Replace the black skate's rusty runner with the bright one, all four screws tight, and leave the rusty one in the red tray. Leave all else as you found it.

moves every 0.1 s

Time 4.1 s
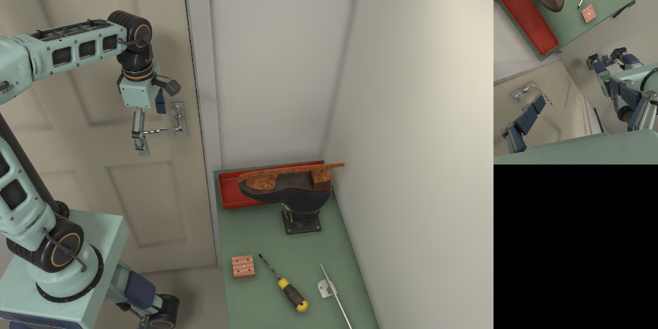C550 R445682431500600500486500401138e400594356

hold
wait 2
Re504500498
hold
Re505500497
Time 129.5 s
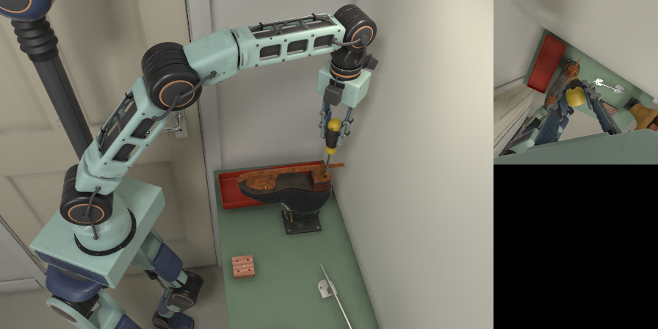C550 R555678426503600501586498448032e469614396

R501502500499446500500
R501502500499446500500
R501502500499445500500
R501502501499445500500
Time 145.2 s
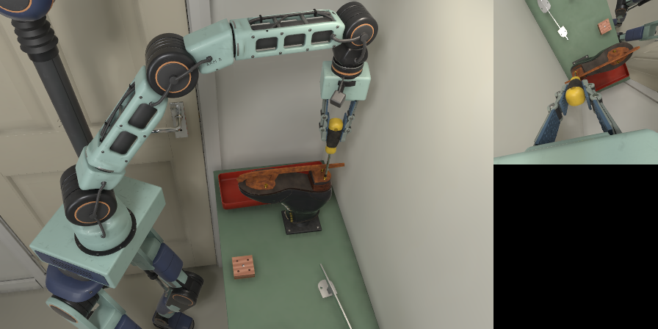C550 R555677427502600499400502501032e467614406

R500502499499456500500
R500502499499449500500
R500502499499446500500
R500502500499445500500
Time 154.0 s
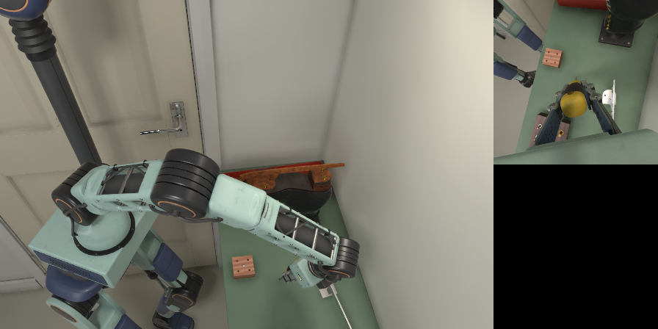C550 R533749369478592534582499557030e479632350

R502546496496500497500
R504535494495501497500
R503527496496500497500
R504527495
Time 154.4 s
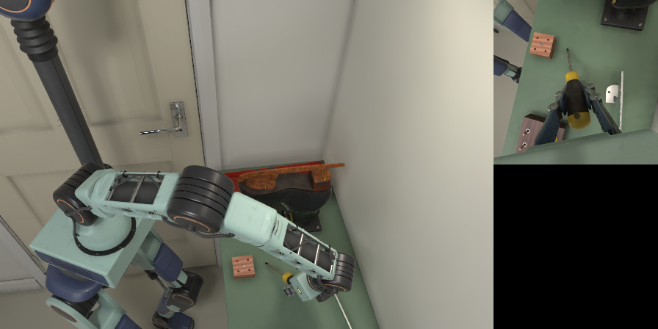C550 R535765368480593531582499557029e484640349

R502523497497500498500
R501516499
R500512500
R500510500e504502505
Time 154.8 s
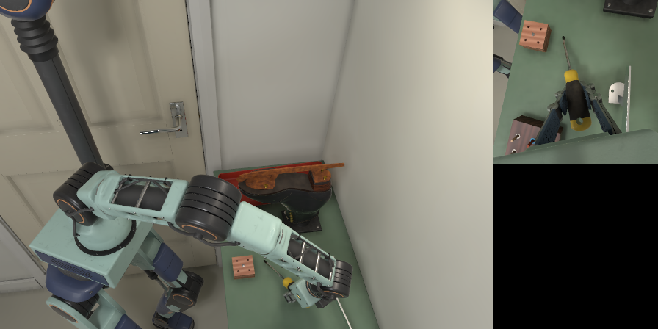C550 R535773367480593530582499557028e486644348

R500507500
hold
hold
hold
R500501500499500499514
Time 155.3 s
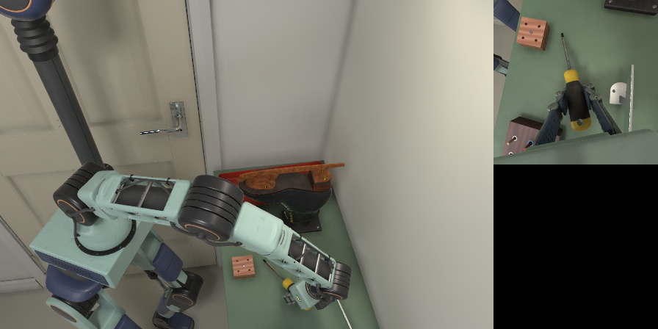C550 R535774367480594529582499557028e487645349

hold
hold
R501499500
hold
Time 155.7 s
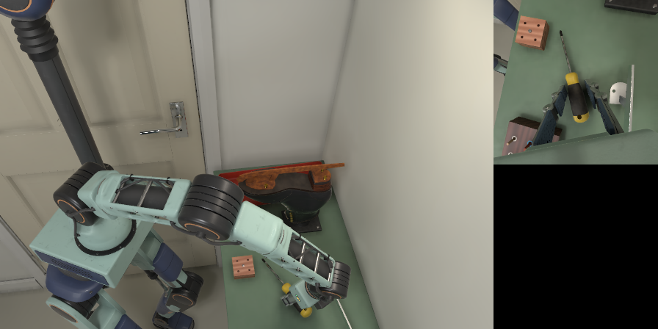C550 R535775367481594529582499557046e487645349

hold
hold
hold
R500490500
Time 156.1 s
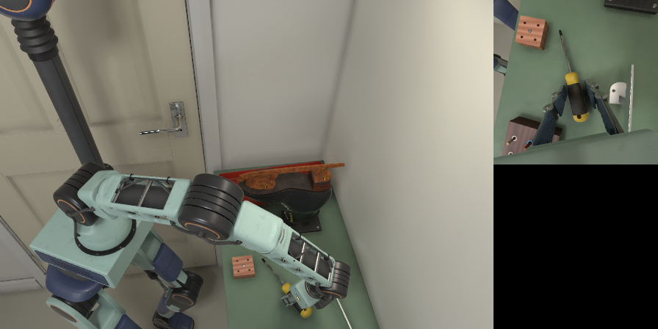C550 R535774367481594529582499557045e487644349

R499478501500501500473
R497465506498503499500
R495457512496504499500
R492453520495507498500
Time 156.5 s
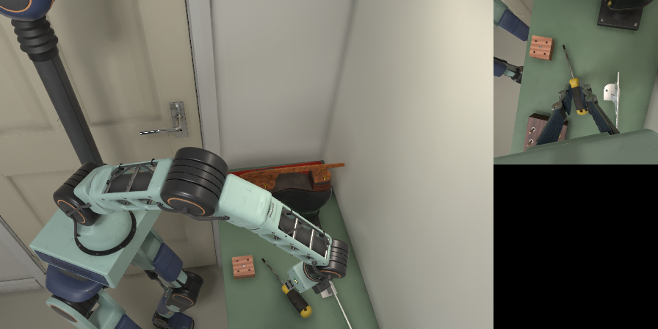C550 R534758370484595526585500552018e481632353

R490455526493510498500
R488456528492511498500
R488456529492511498500
R489456527493511498500
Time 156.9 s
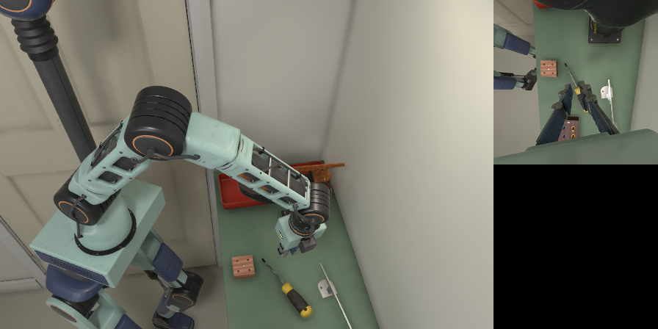C550 R529737383492598516593501537018e468614367

R490456527493511497500
R489456528493511497500
R488457528493511498500
R488460531493511499500
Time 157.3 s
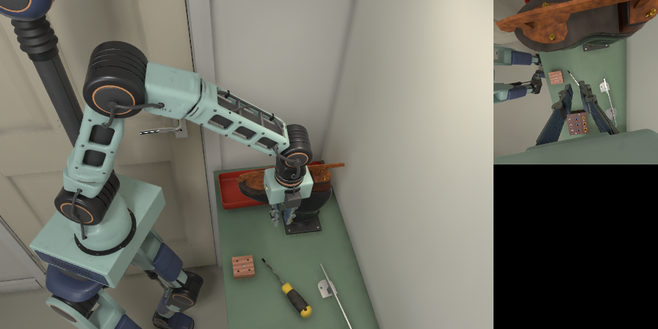C550 R524718395499600505598500520018e452602380

R487465535494509499500
R484476541496506499500
R483491542498503500500
R487504536
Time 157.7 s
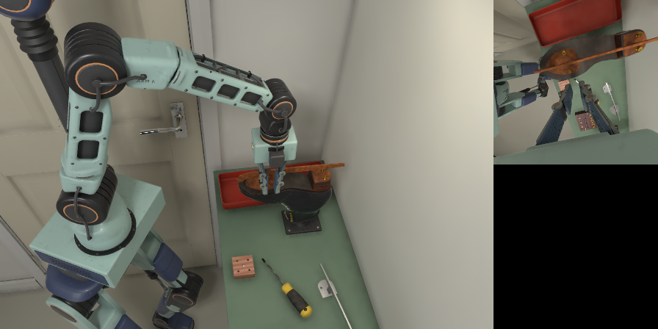C550 R517710413500600499599500513018e442599387

R491513528
R495515515
R498512505
R500507501
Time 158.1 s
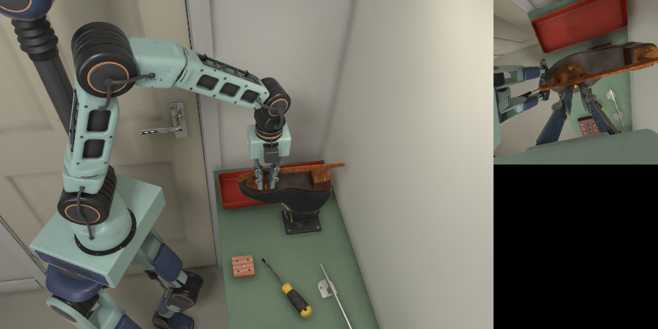C550 R515715419500600500599500513018e445599389

hold
hold
hold
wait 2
R501500500500500500490
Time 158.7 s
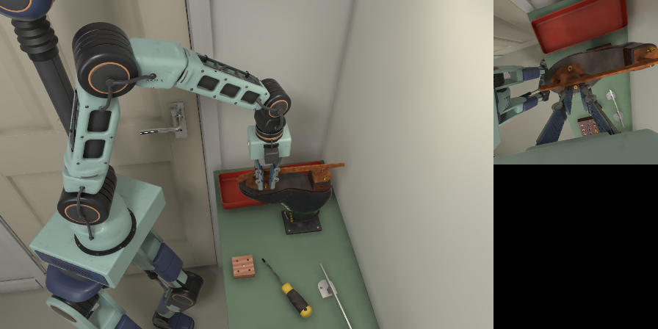C550 R515715419500600500599500513018e445600389

hold
hold
hold
hold
R500498500500500499497
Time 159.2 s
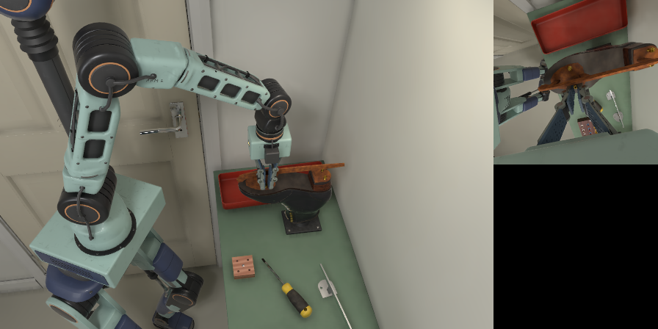C550 R515715419500600500599500513009e446600389

R500495499
R500488496
R498484491
R490487479
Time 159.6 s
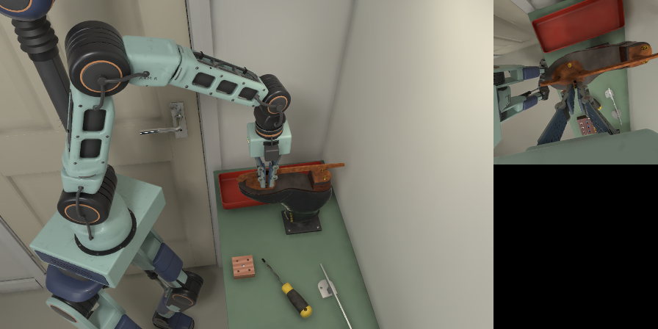C550 R515711417501600500599499513008e442598388

R481494468500500501500
R477502462
R477511461
R482526469
